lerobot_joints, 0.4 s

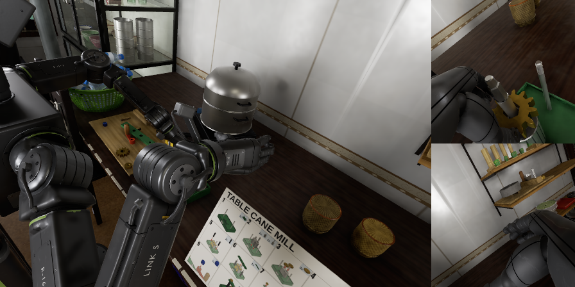R joints 136 123 -81 136 81 -67 92, 341 -442 495, 81 48 -33, 53 -84 10, 81, tips 13 -10 103, 18 89 104, 3 90 105, -11 90 102, -24 88 86. L joints 94 10 -114 92 64 -32 71, 493 -136 136, -17 -24 -96, -81 59 -1, 23, tips 13 -15 104, 12 -64 105, 5 -38 53, -9 -36 47, -18 -35 43. Torso joints 684. Base. Camera -3 -618 752, 66 46 -59, 65 -75 14
{"right_j1.pos": 135.9, "right_j2.pos": 123.5, "right_j3.pos": -80.8, "right_j4.pos": 136.2, "right_j5.pos": 81.3, "right_j6.pos": -66.9, "right_j7.pos": 92.3, "right_grip.pos": 100, "right_thumb_x.pos": 12.5, "right_thumb_y.pos": -10.4, "right_thumb_z.pos": 103.3, "right_index_x.pos": 17.8, "right_index_y.pos": 89.0, "right_index_z.pos": 104.3, "right_middle_x.pos": 3.3, "right_middle_y.pos": 89.6, "right_middle_z.pos": 105.3, "right_ring_x.pos": -10.5, "right_ring_y.pos": 89.9, "right_ring_z.pos": 102.2, "right_little_x.pos": -23.7, "right_little_y.pos": 87.9, "right_little_z.pos": 85.8, "left_j1.pos": 94.2, "left_j2.pos": 9.7, "left_j3.pos": -113.9, "left_j4.pos": 92.1, "left_j5.pos": 63.8, "left_j6.pos": -31.9, "left_j7.pos": 70.9, "left_grip.pos": 29, "left_thumb_x.pos": 12.8, "left_thumb_y.pos": -15.1, "left_thumb_z.pos": 104.2, "left_index_x.pos": 12.4, "left_index_y.pos": -63.9, "left_index_z.pos": 105.2, "left_middle_x.pos": 5.2, "left_middle_y.pos": -37.8, "left_middle_z.pos": 53.0, "left_ring_x.pos": -8.9, "left_ring_y.pos": -35.8, "left_ring_z.pos": 47.0, "left_little_x.pos": -18.3, "left_little_y.pos": -34.8, "left_little_z.pos": 42.7, "t1.pos": 683.7, "forward.pos": 0.0, "left.pos": 0.0, "turn_left.pos": 0.0}

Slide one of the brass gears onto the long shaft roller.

{"right_j1.pos": 135.9, "right_j2.pos": 123.5, "right_j3.pos": -80.8, "right_j4.pos": 136.2, "right_j5.pos": 81.3, "right_j6.pos": -66.9, "right_j7.pos": 92.3, "right_grip.pos": 100, "right_thumb_x.pos": 12.5, "right_thumb_y.pos": -10.3, "right_thumb_z.pos": 103.3, "right_index_x.pos": 17.8, "right_index_y.pos": 89.0, "right_index_z.pos": 104.3, "right_middle_x.pos": 3.3, "right_middle_y.pos": 89.6, "right_middle_z.pos": 105.3, "right_ring_x.pos": -10.6, "right_ring_y.pos": 89.9, "right_ring_z.pos": 102.2, "right_little_x.pos": -23.7, "right_little_y.pos": 87.8, "right_little_z.pos": 85.8, "left_j1.pos": 92.5, "left_j2.pos": 9.7, "left_j3.pos": -113.9, "left_j4.pos": 91.8, "left_j5.pos": 60.1, "left_j6.pos": -32.2, "left_j7.pos": 73.0, "left_grip.pos": 10, "left_thumb_x.pos": 15.4, "left_thumb_y.pos": -38.9, "left_thumb_z.pos": 98.3, "left_index_x.pos": 15.3, "left_index_y.pos": -40.8, "left_index_z.pos": 99.2, "left_middle_x.pos": 5.2, "left_middle_y.pos": -37.8, "left_middle_z.pos": 52.9, "left_ring_x.pos": -9.1, "left_ring_y.pos": -36.0, "left_ring_z.pos": 46.7, "left_little_x.pos": -17.6, "left_little_y.pos": -34.0, "left_little_z.pos": 43.3, "t1.pos": 683.8, "forward.pos": 0.0, "left.pos": 0.0, "turn_left.pos": 0.0}
